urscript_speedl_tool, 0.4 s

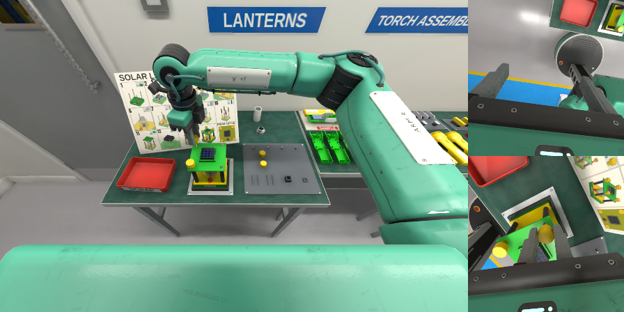R -126 353 349, 0 100 0, 28 0 96, 23. L -465 -51 178, 0 100 0, 100 0 0, 110. Base. Head 0 52. Camera 514, 0 79 62, 100 0 0

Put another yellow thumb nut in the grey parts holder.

speedl(in_tool([-0.005, 0.003, -0.032, -0.02, 0.00, 0.34]), a=5) # right
rq_move(255) # right
speedl(in_tool([0.000, 0.000, 0.000, 0.00, 0.00, 0.00]), a=5) # left
rq_move(0) # left
set_base([0.000, 0.000, 0.000])
set_head([0.00, 0.00])
